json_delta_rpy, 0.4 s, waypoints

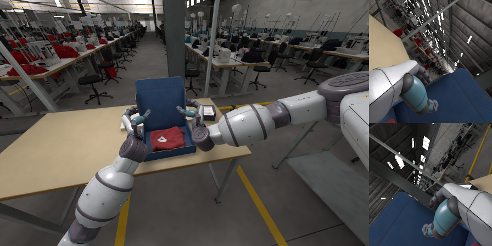R 810 -133 210, 81 58 0, 58 -81 1, 55, tips 21 22 153, 29 96 154, 5 99 152. L 808 92 205, 84 -54 -1, -54 -84 0, 56, tips 22 -25 153, 29 -102 153, 5 -102 154. Base. Camera 222 -17 574, 76 -15 -63, -20 -98 0

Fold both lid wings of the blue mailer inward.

{"right": {"position": {"x": -1.3, "y": 5.7, "z": -0.3}, "rotation": {"roll": 0.0, "pitch": 0.0, "yaw": 2.1}, "grip": 0.36, "thumb": {"thumb_x": 0.0, "thumb_y": 2.9, "thumb_z": 0.0}, "index": {"index_x": 1.1, "index_y": -9.0, "index_z": 0.4}, "middle": {"middle_x": 0.3, "middle_y": -8.5, "middle_z": 2.1}}, "left": {"position": {"x": -1.2, "y": -5.1, "z": -0.1}, "rotation": {"roll": 0.0, "pitch": 0.0, "yaw": -3.4}, "grip": 0.30, "thumb": {"thumb_x": 0.1, "thumb_y": 0.7, "thumb_z": 0.5}, "index": {"index_x": 0.7, "index_y": 11.1, "index_z": 0.9}, "middle": {"middle_x": 1.0, "middle_y": 9.4, "middle_z": -0.3}}, "base": {"forward": 0.1, "left": 0.0, "turn_left": 0.0}}
